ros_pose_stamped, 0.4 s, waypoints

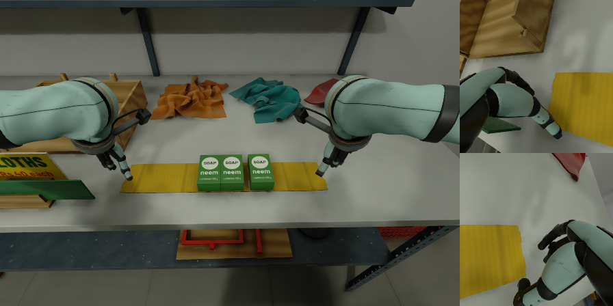R 565 -217 45, -17 19 -97, 64 -73 -25, 32, tips 13 9 93, 13 70 95, 5 37 62. L 558 241 45, -15 -19 -97, -60 -76 24, 32, tips 16 -9 104, 13 -71 95, 5 -37 63. Base. Head 0 26. Camera 258 0 404, 71 0 -70, 0 -100 0
right_pose: {position: {x: 0.5648, y: -0.2168, z: 0.0449}, orientation: {x: -0.929, y: -0.348, z: 0.046, w: 0.117}}
right_gripper: {position: 0.0322}
right_thumb: {thumb_x: 0.0130, thumb_y: 0.0087, thumb_z: 0.0934}
right_index: {index_x: 0.0130, index_y: 0.0704, index_z: 0.0952}
right_middle: {middle_x: 0.0049, middle_y: 0.0365, middle_z: 0.0622}
left_pose: {position: {x: 0.5578, y: 0.2405, z: 0.0454}, orientation: {x: 0.937, y: -0.328, z: -0.040, w: 0.116}}
left_gripper: {position: 0.0321}
left_thumb: {thumb_x: 0.0162, thumb_y: -0.0091, thumb_z: 0.1037}
left_index: {index_x: 0.0129, index_y: -0.0708, index_z: 0.0947}
left_middle: {middle_x: 0.0050, middle_y: -0.0368, middle_z: 0.0626}
base: {forward: 0.0000, left: 0.0000, turn_left: 0.000}
head: {pan: -0.002, tilt: 0.447}

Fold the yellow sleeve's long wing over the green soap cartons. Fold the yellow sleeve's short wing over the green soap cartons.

right_pose: {position: {x: 0.5650, y: -0.2165, z: 0.0323}, orientation: {x: -0.929, y: -0.348, z: 0.046, w: 0.117}}
right_gripper: {position: 0.0111}
right_thumb: {thumb_x: 0.0135, thumb_y: 0.0260, thumb_z: 0.0904}
right_index: {index_x: 0.0150, index_y: 0.0529, index_z: 0.0900}
right_middle: {middle_x: 0.0053, middle_y: 0.0365, middle_z: 0.0600}
left_pose: {position: {x: 0.5580, y: 0.2409, z: 0.0329}, orientation: {x: 0.937, y: -0.328, z: -0.040, w: 0.116}}
left_gripper: {position: 0.0335}
left_thumb: {thumb_x: 0.0130, thumb_y: -0.0077, thumb_z: 0.0927}
left_index: {index_x: 0.0129, index_y: -0.0695, index_z: 0.0918}
left_middle: {middle_x: 0.0051, middle_y: -0.0362, middle_z: 0.0633}
base: {forward: -0.0001, left: -0.0002, turn_left: 0.000}
